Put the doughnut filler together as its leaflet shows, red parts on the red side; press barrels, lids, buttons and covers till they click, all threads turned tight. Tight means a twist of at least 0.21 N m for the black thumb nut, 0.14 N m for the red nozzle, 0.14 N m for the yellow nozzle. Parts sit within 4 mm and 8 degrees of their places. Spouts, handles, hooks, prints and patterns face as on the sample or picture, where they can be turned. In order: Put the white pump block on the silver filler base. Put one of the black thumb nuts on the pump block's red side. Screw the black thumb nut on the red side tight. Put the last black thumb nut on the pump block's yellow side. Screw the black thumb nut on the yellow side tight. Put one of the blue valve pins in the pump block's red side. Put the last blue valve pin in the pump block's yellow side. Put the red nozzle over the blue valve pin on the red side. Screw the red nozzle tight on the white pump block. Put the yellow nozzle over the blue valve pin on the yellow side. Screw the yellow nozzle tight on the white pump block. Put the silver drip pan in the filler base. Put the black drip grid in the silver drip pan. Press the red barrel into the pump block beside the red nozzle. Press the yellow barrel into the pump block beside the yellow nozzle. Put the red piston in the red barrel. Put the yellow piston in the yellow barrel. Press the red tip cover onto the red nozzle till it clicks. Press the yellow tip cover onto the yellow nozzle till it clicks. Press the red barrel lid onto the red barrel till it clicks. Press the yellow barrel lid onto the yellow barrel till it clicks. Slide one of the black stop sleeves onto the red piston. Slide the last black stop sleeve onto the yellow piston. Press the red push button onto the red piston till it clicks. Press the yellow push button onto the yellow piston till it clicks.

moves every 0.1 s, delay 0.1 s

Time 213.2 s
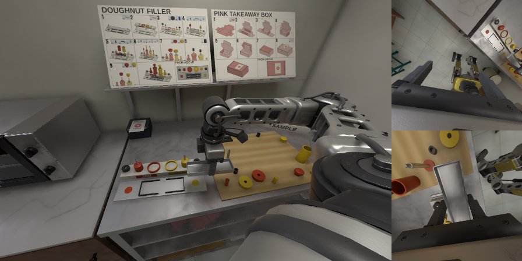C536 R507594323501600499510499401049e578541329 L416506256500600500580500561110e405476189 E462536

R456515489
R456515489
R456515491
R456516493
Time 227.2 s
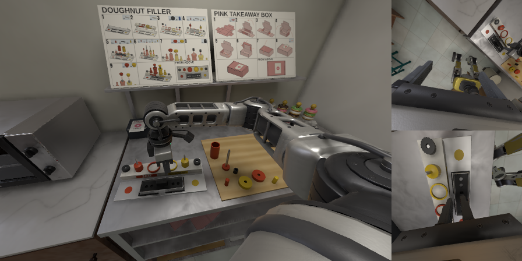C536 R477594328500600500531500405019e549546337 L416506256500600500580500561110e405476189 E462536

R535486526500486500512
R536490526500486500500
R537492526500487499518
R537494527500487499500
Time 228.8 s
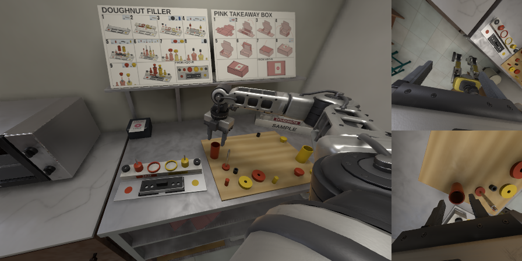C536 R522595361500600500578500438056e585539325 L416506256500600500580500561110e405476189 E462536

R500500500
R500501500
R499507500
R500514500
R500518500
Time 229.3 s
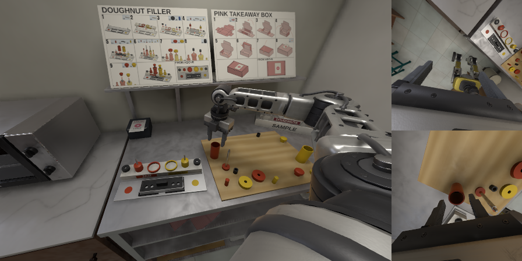C536 R522597361500600500578500437056e585540325 L416506256500600500580500561110e405476189 E462536

R500520500e499500501
R499520500
R500518501
R501513500
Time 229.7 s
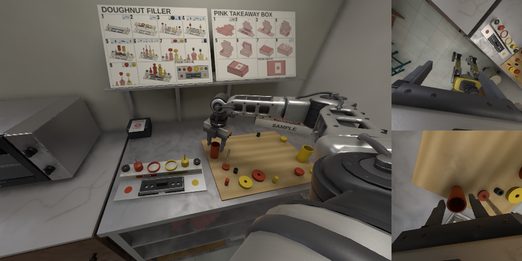C536 R522606361500600500578500437056e584540325 L416506256500600500580500561110e405476189 E462536

R500507500
hold
hold
R500500500500499500460
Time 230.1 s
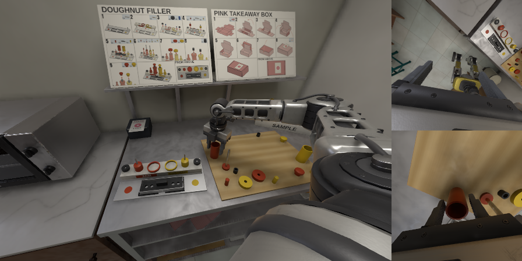C536 R522608361500600500578500437056e584541325 L416506256500600500580500561110e405476189 E462536

R500500500500499500460
R500500500500500500460
R500500500500501500490
R500500500500500500490
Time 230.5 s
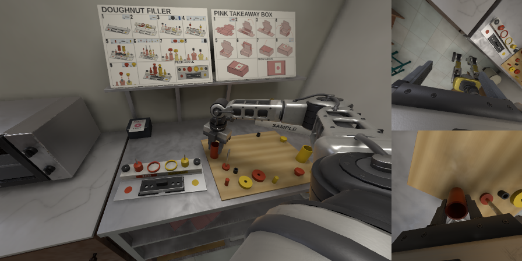C536 R522608361500600500578500438040e584541325 L416506256500600500580500561110e405476189 E462536

R500500500500500500490
hold
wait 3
R500490500500498500500
R500479500500497500500
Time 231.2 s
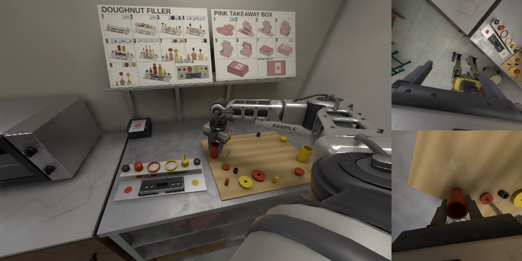C536 R522608361500600500578500438041e584541325 L416506256500600500580500561110e405476189 E462536

R498469499500494500500
R495464498500491500500
R491462496500490500500
R486463495500489500500
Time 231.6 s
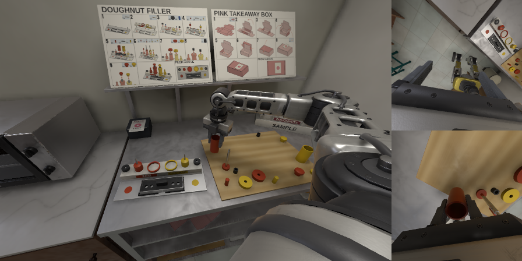C536 R521594360500600500584500446041e584538326 L416506256500600500580500561110e405476189 E462536

R480468493500489500500
R474473490500490500500
R468479488500490499500
R465486487500490500500
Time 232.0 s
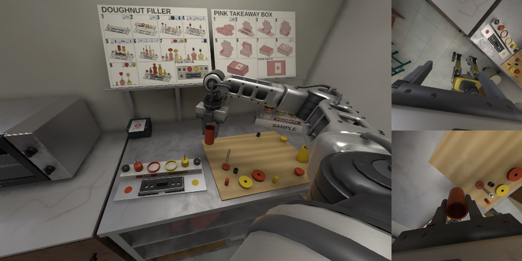C536 R511581357500600500592500461041e576537331 L416506256500600500580500561110e405476189 E462536

R463493487500490500500
R463498486500489500500
R462503486500489500500
R461506486500490500500
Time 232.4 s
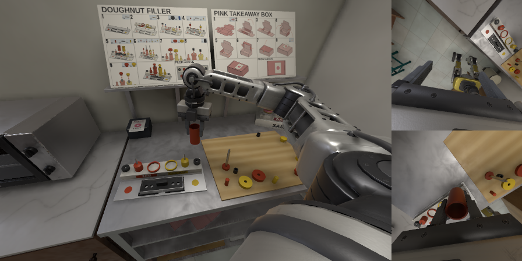C536 R495578351500600500597500476041e562538336 L416506256500600500580500561110e405476189 E462536

R459509485500490501500e466502507
R457511484500489501500
R457511484500489500500
R458513484500490500500
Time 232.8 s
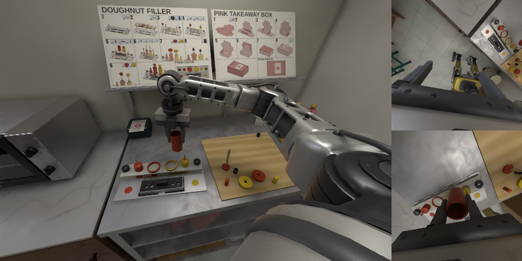C536 R476582344500600500600500492041e545540338 L416506256500600500580500561110e405476189 E462536

R459516485500490501500
R462519486500490501500
R473519490500492500500
R484518494500494500500
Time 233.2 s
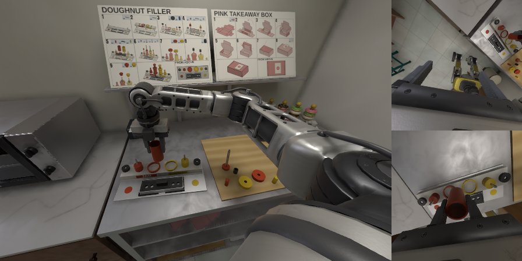C536 R459590338500600500600500508041e530543337 L416506256500600500580500561110e405476189 E462536

R493515497
R498511499
R500507500
R500504500
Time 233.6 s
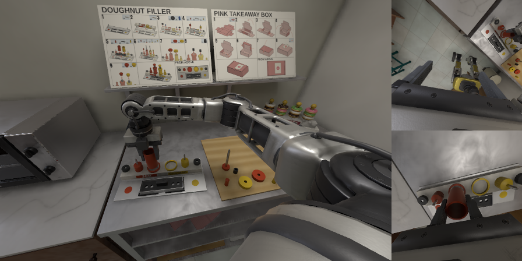C536 R456596336500600500599500511041e528545336 L416506256500600500580500561110e405476189 E462536

R500502500
hold
hold
R501501500
R501502500
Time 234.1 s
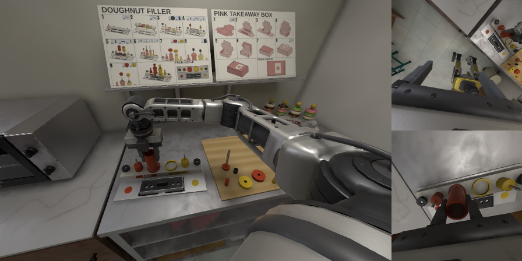C536 R456597337500600500599500511041e529546336 L416506256500600500580500561110e405476189 E462536

R501504500
R500507500
R500509500
R500512500
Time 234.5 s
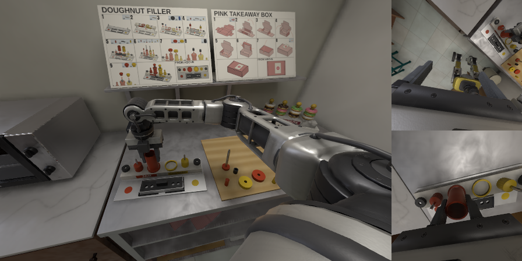C536 R457598337500600500599500511041e529546336 L416506256500600500580500561110e405476189 E462536

R500516500
R500518500
R500516500
hold
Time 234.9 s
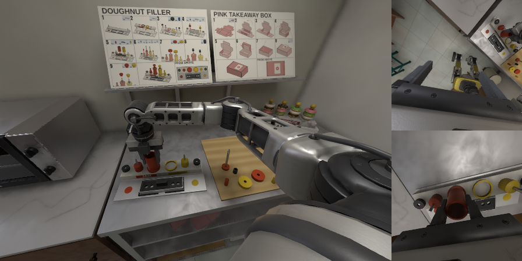C536 R456600337500600500599500511041e528547337 L416506256500600500580500561110e405476190 E462536

hold
R500508500
R500502500
R500498500
R500496500
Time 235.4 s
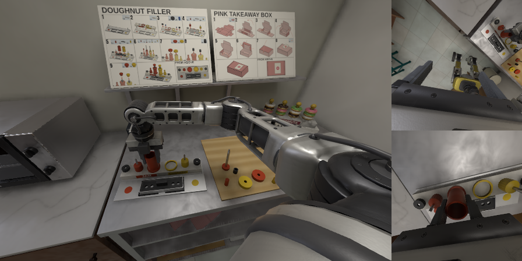C536 R457600337500600500599500511041e529547336 L416506256500600500580500561110e405476189 E462536

hold
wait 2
R500497500
R500499500500499500513
hold
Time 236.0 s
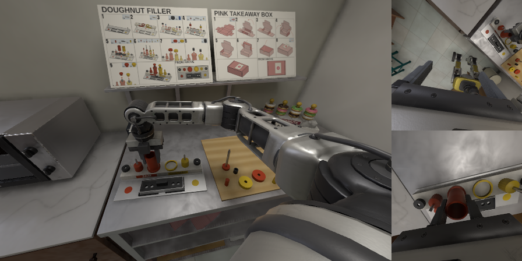C536 R457600337500600500599500511041e529547336 L416506256500600500580500561110e405476189 E462536

R500500499500500500500
hold
hold
hold
hold
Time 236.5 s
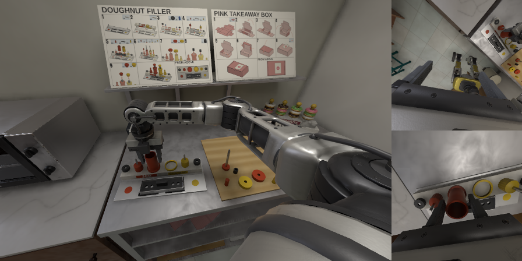C536 R457599336500600500599500511054e529547336 L416506256500600500580500561110e405476189 E462536

hold
R501490500500501500500
R501477500500502500500
R503466501500505500500
R507462501500507500500
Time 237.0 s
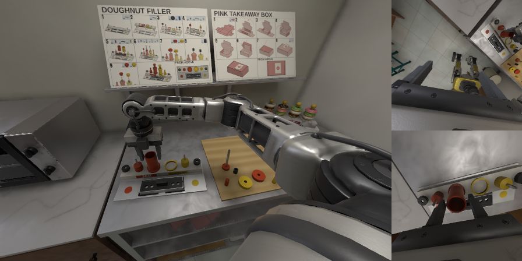C536 R457591337500600500600500508054e529543337 L416506256500600500580500561110e405476189 E462536

R519467502500509500500
R532476503500509499500
R543489505500509500500
R550499506499509500500
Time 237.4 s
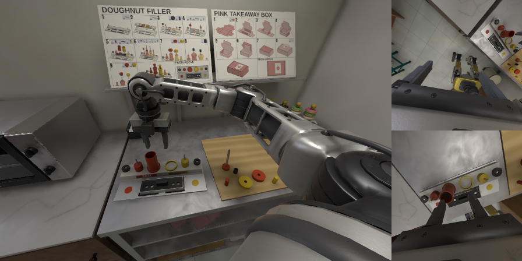C536 R470580338499600501600501494054e541539339 L416506256500600500580500561110e405476189 E462536

R553504506499508500500
R554504505500508499500
R554504505500509499500
R553504506500509500500
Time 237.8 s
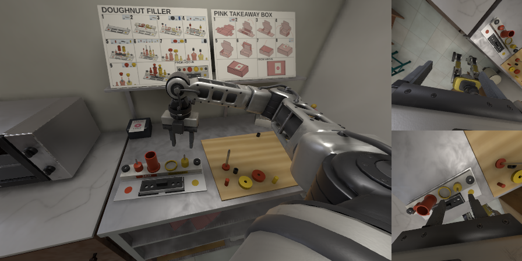C536 R494581340500600500598500481054e565539335 L416506256500600500580500561110e405476189 E462536

R553504506499508500500
R554503506499508499500
R554504506500509499500
R553504506500509500500
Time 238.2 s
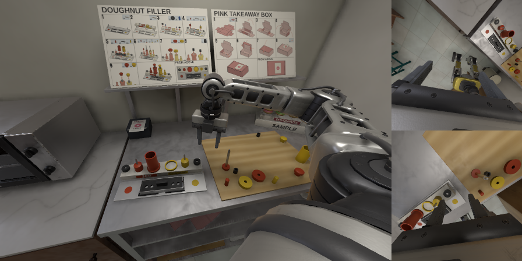C536 R517583343500600500595500468054e587536324 L416506256500600500580500561110e405476189 E462536

R553504506500509500500
R554503506500509499500
R554503506500508499500
R553504506500508500500
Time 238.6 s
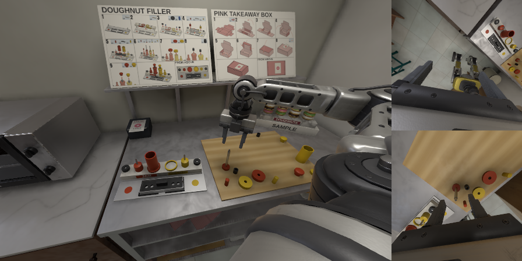C536 R541585345500600500590500456054e602530308 L416506256500600500580500561110e405476189 E462536

R553504506500509500500e522490464
R554503506500509500500e516493468
R553503506500509500500e514493469
R553504505500509499500
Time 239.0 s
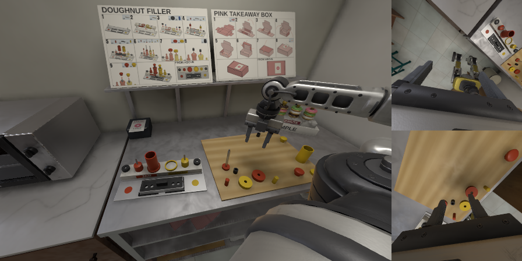C536 R564586348499600500583501444054e611526292 L416506256500600500580500561110e405476189 E462536

R553504505500508499500
R553504506500508500500
R552503506500509500500
R552504506500509499503e503500489
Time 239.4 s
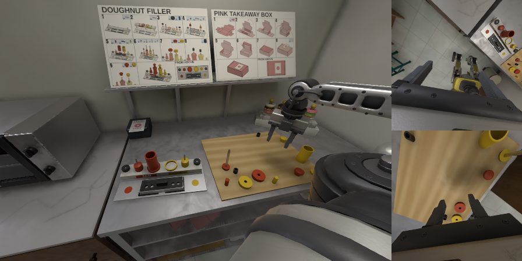C536 R588588350499600500575500434054e613523283 L416506256500600500580500561110e405476189 E462536

R551504506500508499500e502502493
R551504506500509500500e501501497
R552505506500509500500e500501501
R550507505500508499500e500504502
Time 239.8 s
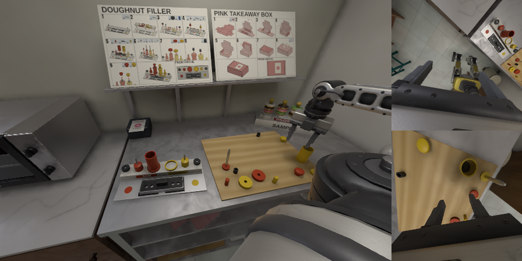C536 R611590353499600500565500424057e614524282 L416506256500600500580500561110e405476189 E462536

R539510504500506499500
R527513503500505499500
R514511502
R504506501
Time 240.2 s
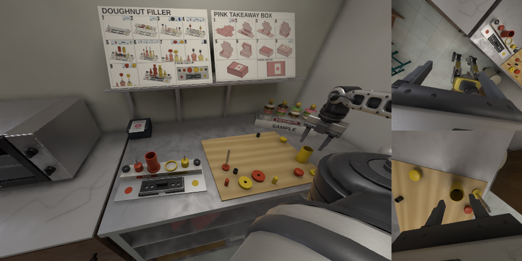C536 R623595354500600499560500420057e613526284 L416507256500600500580500561110e405476189 E462536

R500502500501500500500
R500501500
hold
hold
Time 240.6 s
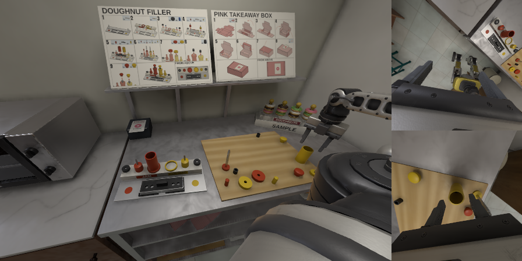C536 R624596354500600500560500420057e613526284 L416507256500600500580500561110e405476189 E462536

R499507500
R499514500
R499518500
R500520500
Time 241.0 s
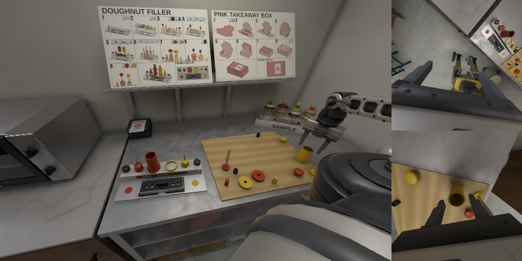C536 R623601354500600500560500420057e613527285 L416507256500600500580500561110e405476189 E462536

R500520500
R500518500
R500513500
R500507500
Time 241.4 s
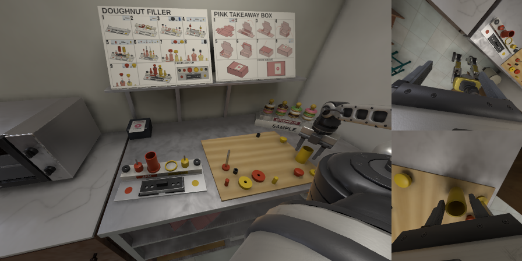C536 R623609354500600500560500420057e613528287 L416507256500600500580500561110e405476189 E462536

hold
R499501500
R499500500500500500460
R500500500500500500460
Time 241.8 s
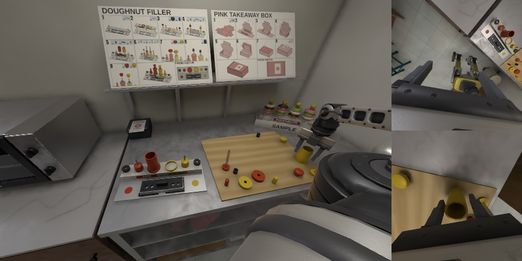C536 R623609354500600500560500420052e613528288 L416507256500600500580500561110e405476189 E462536

R501500500500500500460
R500500500500500500490
R500500500500500500490
R500500500500500500490
hold
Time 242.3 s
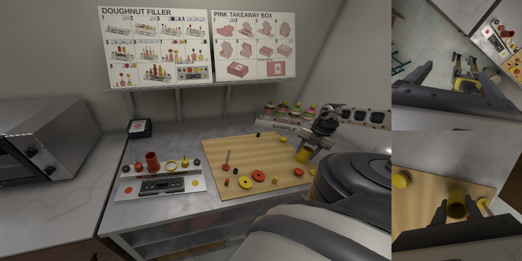C536 R623609354500600500560500420041e613528288 L416507256500600500580500561110e405476189 E462536

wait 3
R500489498
R500478495
R496469491e504493483
R491464487e505494479
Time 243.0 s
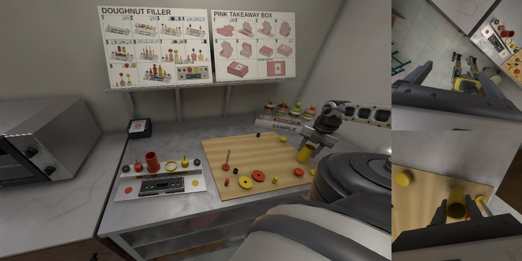C536 R623603353500600500560500420041e614526283 L416506256500600500580500561110e405477189 E462536

R484464485
R477467485
R470473487
R464478489
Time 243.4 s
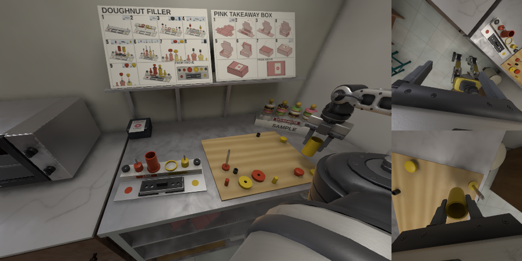C536 R615588346500600501560500420041e615521274 L416506256500600500580500561110e405476189 E462536

R461483490
R459486490e500498496
R458490492e500500500
R457493493e499500506
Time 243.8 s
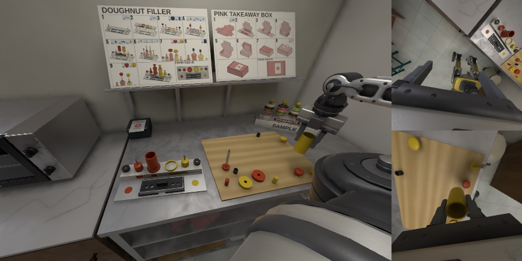C536 R597580342500600501560500420041e615519272 L416506256500600500580500561110e405476189 E462536

R456495494e499500509
R456496495e498501514
R454498495e497503519
R451499495e496505524
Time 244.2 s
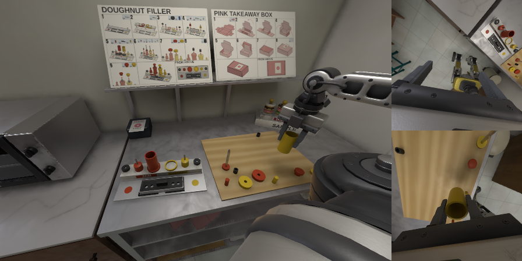C536 R578578339500600500560500420041e614520278 L416506256500600500580500561110e405476189 E462536

R449499494e493507530
R447499494
R446500494
R446499495
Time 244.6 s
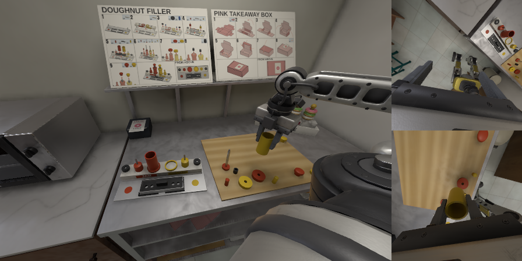C536 R555577337500600500560500420041e610523293 L416506256500600500580500561110e405476189 E462536

R447499495
R447499494
R447499494
R446499494
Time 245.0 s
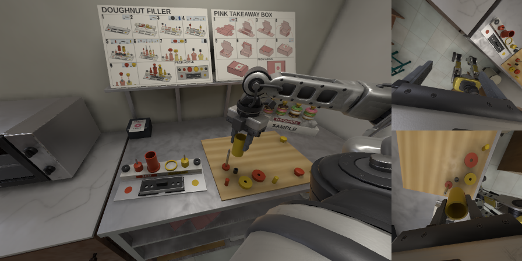C536 R532577334500600500560500420041e597532314 L416506256500600500580500561110e405476189 E462536

R446499495
R446499495e447516537
R446499494
R447499494e446505525
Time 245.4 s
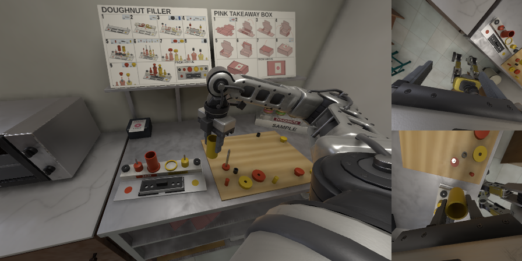C536 R508576332500600500560500420041e575540331 L416506256500600500580500561110e405476189 E462536

R450501495e450499519
R454504497e455496513
R458510502e462497509
R462518506e467502505
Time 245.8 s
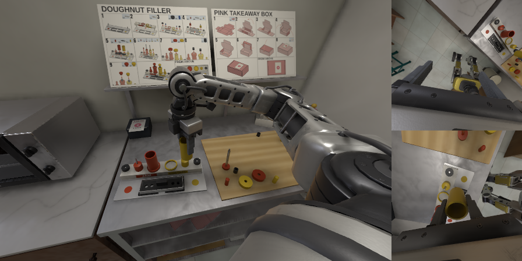C536 R487578331500600500560500420041e554540337 L416506256500600500580500561110e405477189 E462536

R470526512e475510502
R478531516e483512500
R488529515e491512499
R494523512e497508499
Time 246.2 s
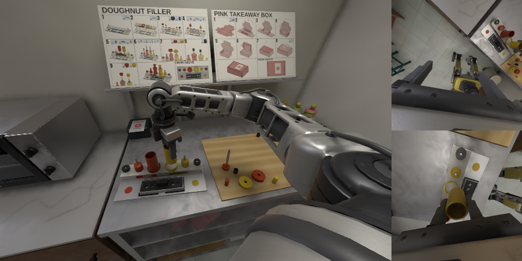C536 R475589336501600500560500420041e546544338 L416506256500600500580500561110e405476189 E462536

R498516507
R500511502
R501507500
R501505500
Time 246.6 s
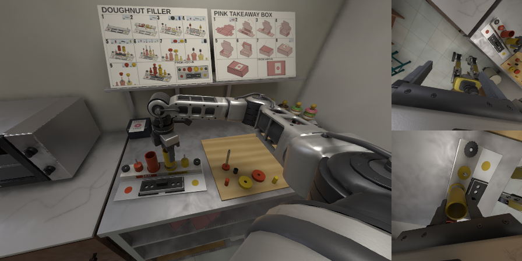C536 R474596338500600500560500420041e546546338 L416506256500600500580500561110e405476189 E462536

hold
hold
hold
R500501500
R500502500
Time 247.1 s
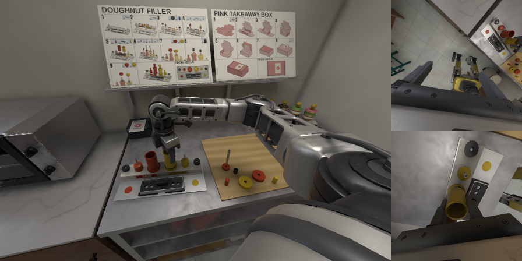C536 R474597338500600500560500420041e546546337 L416506256500600500580500561110e405476189 E462536

R501505500
R501507500
R500509500
R500512500
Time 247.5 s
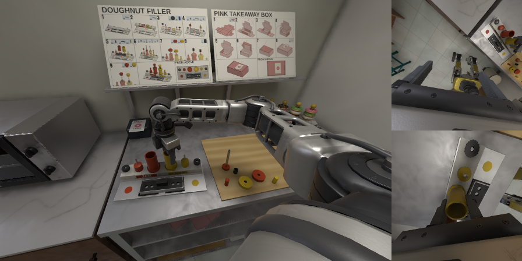C536 R474598339500600500560501420041e546547337 L416506256500600500580500561110e405476189 E462536

R500516500
R500519500
R500519500
hold
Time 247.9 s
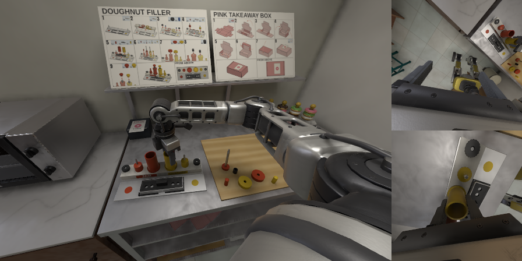C536 R474600339500600501560501420041e546548338 L416506256500600500580500561110e405476190 E462536

hold
R500508500
R500502500
R500498500
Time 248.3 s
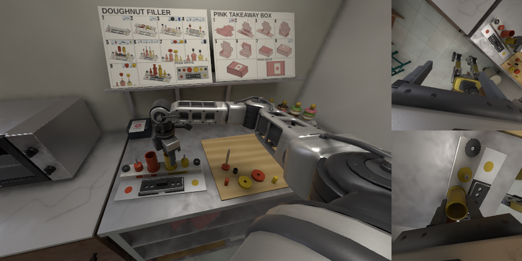C536 R474600339500600500560500420041e546547337 L416506256500600500580500561110e405476189 E462536

R500496500
hold
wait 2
R500497500
R500499500500500500513
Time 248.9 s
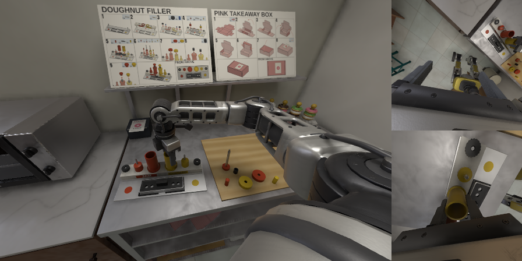C536 R474600338500600500560500420041e546547337 L416506256500600500580500561110e405476189 E462536

hold
hold
hold
hold
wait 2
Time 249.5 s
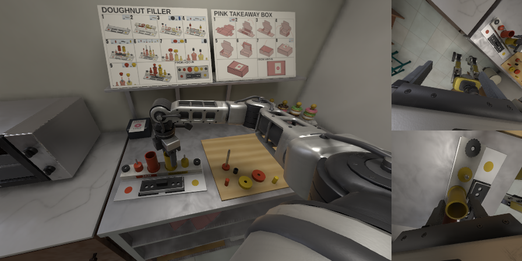C536 R474600339500600500560500420054e546547337 L416506256500600500580500561110e405476189 E462536

R500491500
R500479500500499500500
R502468500500497500500
R504462500500496500500
